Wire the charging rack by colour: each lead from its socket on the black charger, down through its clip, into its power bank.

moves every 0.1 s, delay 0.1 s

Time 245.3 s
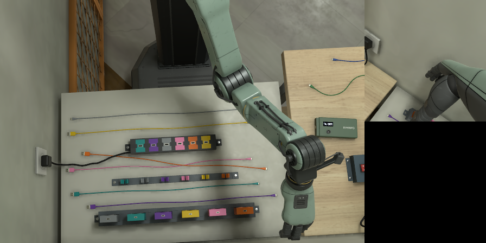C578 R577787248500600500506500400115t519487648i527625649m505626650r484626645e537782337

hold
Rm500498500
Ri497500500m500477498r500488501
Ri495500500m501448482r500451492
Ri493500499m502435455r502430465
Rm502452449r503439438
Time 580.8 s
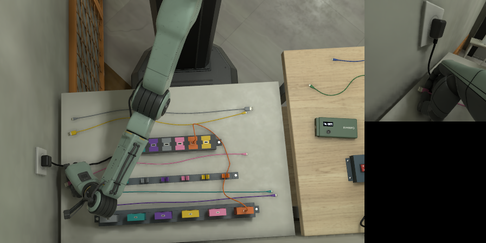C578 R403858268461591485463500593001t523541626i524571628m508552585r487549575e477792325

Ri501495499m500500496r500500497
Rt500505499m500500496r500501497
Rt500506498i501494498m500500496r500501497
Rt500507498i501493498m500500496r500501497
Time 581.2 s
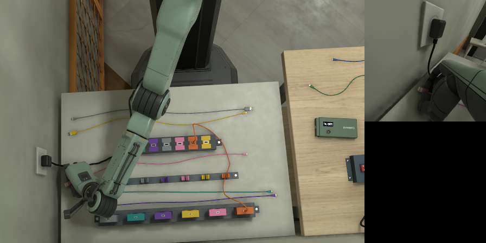C578 R403858268461591485464500593001t524541627i525571629m508552579r487550571e477792325

Rr500501497
Rm500501498
hold
Rm500502498r500502498
hold
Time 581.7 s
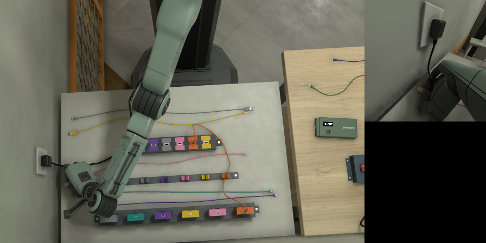C578 R403858268461591485464500593002t524541627i525570629m508554576r487551568e477792325

hold
hold
R499503501
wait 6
R500502500
hold
hold
hold
hold
hold
R499501501
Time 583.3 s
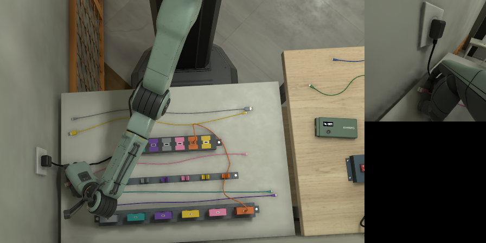C578 R403857268461591485464500593002t523541627i525570630m508554575r487552567e477792325

R499500501
R500497501
R501491500500500501500t501509497i501492496
R503481499500499504500t500506498i500494497
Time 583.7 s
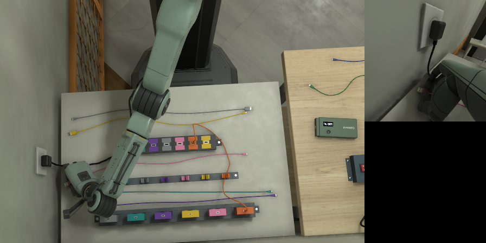C578 R403856268461591485463500593002t523542628i525570630m508554575r487552567e477793326

R506473500501497507500t500503499i500497498
R511464501502494514500i500496498m500500501
R515456501501491521500t501505498i501495498
R515451503501488525500t501506497i501494497
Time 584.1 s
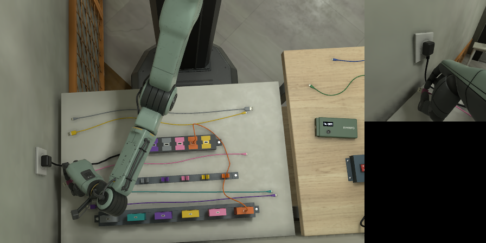C578 R407840268445581482456490589002t523542628i524570630m508554576r487552567e486800333

R513447505501486527500t501507497i501493497
R510444506502483528500t501508497i502492496
R506443507504480528500
R505441505506478527500t501509497i502491496m500500499
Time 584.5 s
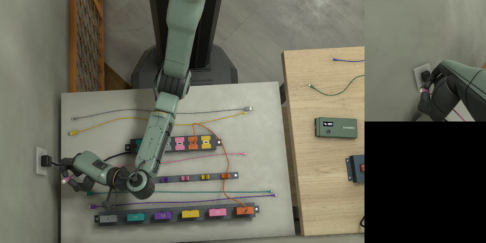C578 R410811270423553464441463572001t523542628i525570630m508554576r487552567e496810350

R505440503507478525500t501509496
R506440502507478522500
R507440502507479520500
R508439503506481519500
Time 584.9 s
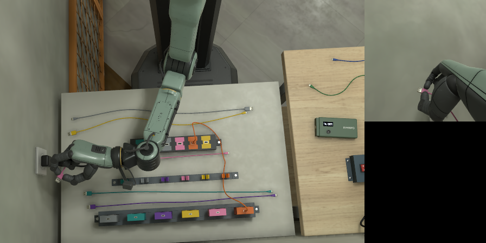C578 R413783270424535444437437546001t523542629i525570631m508554575r487552567e499815366

R508439503505483517500
R506439503504484515500
R505440503502484514500
R505444504501485513500
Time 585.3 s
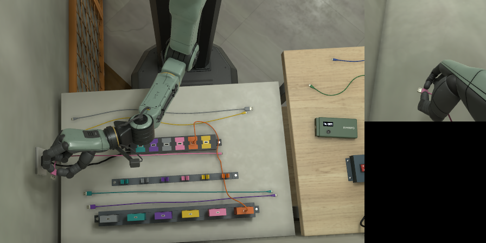C578 R416760270432525431442424529001t523542629i525570631m508554575r487552567e500816371

R505450503500487512500
R505453502500489512500
R505456502499490511500
R505458502498491511500
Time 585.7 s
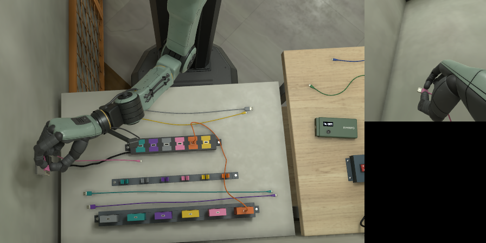C578 R419736271443513419453414519001t523542629i525570631m508554575r487552567e496815369

R505459502498492510500
R504460501497492509500
R503461501497492509500t501508496i500492495
R503461501498493508500t501509496i501491495
